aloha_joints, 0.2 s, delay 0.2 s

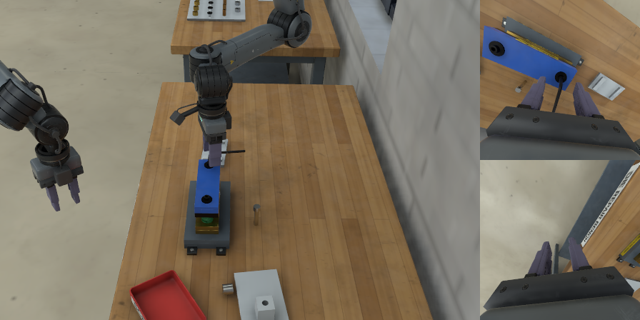R joints 29 49 -62 96 -68 -37 93, 360 -280 144, 0 0 -100, -45 89 0, 36. L joints -7 14 -57 107 63 -92 92, 246 68 157, 0 -1 -100, -99 -12 0, 55. Torso joints 729. Base. Camera 1294 -39 963, -78 13 -62, 15 99 2
[-0.120, 0.242, -0.988, 1.863, 1.101, -1.613, 1.598, 0.58, 0.514, 0.855, -1.087, 1.669, -1.189, -0.650, 1.616, 0.38, 0.729, 0.000, 0.000, 0.000]

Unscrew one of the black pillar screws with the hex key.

[-0.161, 0.297, -0.992, 1.920, 1.098, -1.597, 1.571, 1.00, 0.512, 0.854, -1.088, 1.670, -1.187, -0.651, 1.618, 0.38, 0.729, 0.000, 0.000, 0.000]
